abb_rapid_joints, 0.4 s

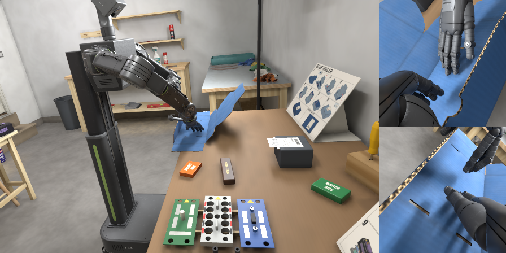R joints 87 41 -130 100 101 -21 -38, 433 -137 860, 0 -12 -99, 13 98 -12, 25, tips 47 87 63, 22 120 81, 4 130 84, -15 121 82, -33 104 70. L joints 41 32 -78 122 20 -81 59, 382 17 904, -9 4 -100, -91 41 10, 73, tips 13 0 106, 18 -85 106, 3 -87 106, -10 -84 102, -24 -84 88. Torso joints 815. Base. Camera 619 -1187 1360, -16 91 -38, 99 14 -10
T_ROB_R: MoveAbsJ [87.0,41.2,-130.5,100.2,101.3,-21.3,-38.1], vmax, fine, tool0;
T_ROB_R: g_MoveTo 25.5;
T_ROB_R: Set_thumb [46.8,87.2,62.7];
T_ROB_R: Set_index [22.4,120.1,81.3];
T_ROB_R: Set_middle [3.6,130.3,83.7];
T_ROB_R: Set_ring [-15.2,121.4,81.6];
T_ROB_R: Set_little [-33.4,104.4,70.4];
T_ROB_L: MoveAbsJ [41.4,31.7,-78.2,122.1,20.1,-80.9,59.4], vmax, fine, tool0;
T_ROB_L: g_MoveTo 72.8;
T_ROB_L: Set_thumb [12.8,-0.5,106.2];
T_ROB_L: Set_index [17.5,-84.6,105.7];
T_ROB_L: Set_middle [3.4,-87.0,105.6];
T_ROB_L: Set_ring [-10.4,-84.0,102.4];
T_ROB_L: Set_little [-23.7,-83.8,88.0];
Set_torso [814.8];
Set_base [0.0,0.0,0.0];

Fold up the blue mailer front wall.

T_ROB_R: MoveAbsJ [87.6,38.8,-132.4,99.0,99.7,-22.8,-35.1], vmax, fine, tool0;
T_ROB_R: g_MoveTo 10.8;
T_ROB_R: Set_thumb [46.9,87.2,62.8];
T_ROB_R: Set_index [22.4,120.2,81.3];
T_ROB_R: Set_middle [7.1,100.5,105.5];
T_ROB_R: Set_ring [-15.3,121.5,81.5];
T_ROB_R: Set_little [-33.4,104.6,70.5];
T_ROB_L: MoveAbsJ [43.0,32.9,-84.7,120.2,19.8,-77.5,63.5], vmax, fine, tool0;
T_ROB_L: g_MoveTo 58.6;
T_ROB_L: Set_thumb [12.9,-10.7,106.6];
T_ROB_L: Set_index [17.5,-80.6,106.7];
T_ROB_L: Set_middle [3.4,-84.0,105.6];
T_ROB_L: Set_ring [-10.4,-82.4,102.4];
T_ROB_L: Set_little [-23.7,-82.3,88.8];
Set_base [-0.1,0.1,0.0];
